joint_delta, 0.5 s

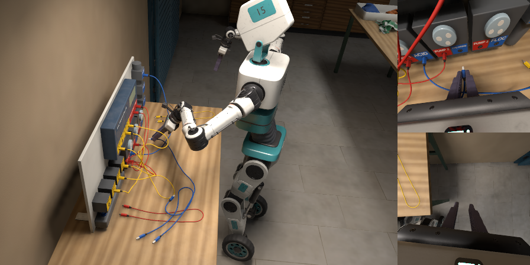R joints 132 90 -127 114 -92 81 -161, 415 -439 191, 25 2 -97, 10 -100 0, 32. L joints 57 58 -78 120 30 -76 82, 515 278 75, 59 14 -79, 24 -97 0, 12. Torso joints 389. Base. Camera -196 1679 1274, 25 -76 -59, -93 -35 6

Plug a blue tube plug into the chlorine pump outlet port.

R499500499500500499500500 L521460495409485530496488 B500500500
